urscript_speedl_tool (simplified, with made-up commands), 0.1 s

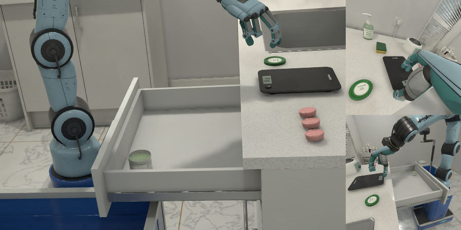R 221 471 1440, 24 97 0, 65 -16 -74, 77, tips 18 11 149, 28 107 150, 7 104 149, -12 48 77, -25 46 70. Camera 724, -4 43 90, 100 9 0

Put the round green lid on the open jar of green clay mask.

speedl(in_tool([0.157, -0.059, 0.090, 0.34, -0.40, -0.02]), a=5)
rq_move(67)
set_thumb([0.000, 0.000, 0.000])
set_index([0.000, 0.000, 0.000])
set_middle([0.000, 0.000, 0.000])
set_ring([0.000, 0.000, 0.000])
set_little([0.000, 0.000, 0.000])
